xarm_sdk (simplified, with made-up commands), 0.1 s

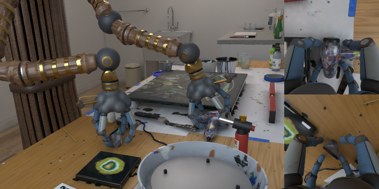R 552 -350 34, 1 0 -100, -2 100 0, 78, tips 0 -49 179, 49 0 179, 0 49 179, -49 0 179. L 847 -77 37, 32 13 -94, 69 -71 14, 100, tips 0 61 179, 61 0 179, 0 -59 178, -61 1 178. Camera 1054 -1112 479, -43 85 -31, 90 43 -5
right.set_servo_cartesian([552.3, -349.8, 33.9, 179.9, 0.3, -179.1])
right.set_gripper_position(338)
right.move_thumb(0.0, -48.5, 178.6)
right.move_index(48.7, 0.0, 179.1)
right.move_middle(0.0, 48.7, 179.1)
right.move_ring(-48.7, 0.0, 179.1)
left.set_servo_cartesian([846.7, -77.4, 36.8, 171.5, -18.5, 47.1])
left.set_gripper_position(434)
left.move_thumb(0.0, 60.7, 179.1)
left.move_index(61.0, -0.1, 179.2)
left.move_middle(-0.4, -58.6, 178.5)
left.move_ring(-60.9, 0.5, 178.5)

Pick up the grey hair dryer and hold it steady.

right.set_servo_cartesian([552.4, -349.8, 33.8, 180.0, 0.3, -179.1])
right.set_gripper_position(297)
right.move_thumb(0.0, -44.6, 178.6)
right.move_index(42.9, 0.0, 179.1)
right.move_middle(0.0, 42.9, 179.1)
right.move_ring(-42.9, 0.0, 179.1)
left.set_servo_cartesian([846.6, -77.2, 35.4, 171.5, -18.5, 47.1])
left.set_gripper_position(410)
left.move_thumb(0.0, 54.8, 179.1)
left.move_index(55.2, -0.1, 179.2)
left.move_middle(-0.7, -58.0, 178.4)
left.move_ring(-56.8, 0.5, 179.5)
